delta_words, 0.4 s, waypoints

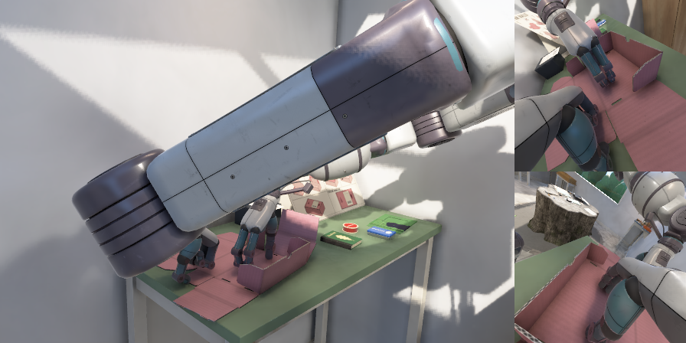R 15 445 984, 0 100 0, -58 0 -82, 80, tips 22 7 153, 30 109 154, 6 106 154. L -137 470 912, -10 98 -15, -58 -18 -79, 10, tips 24 -21 137, 30 -52 80, 8 -50 80. Base. Camera 1267, 1 21 98, 100 -3 0

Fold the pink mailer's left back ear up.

R right 3 down 17 away 2 tipaway 2 tipright 1 open 2t500499500i500500500m500504501 L right 4 up 7 away 7 tipaway 0 close 10t500494497i500500500m500500500 B500500500
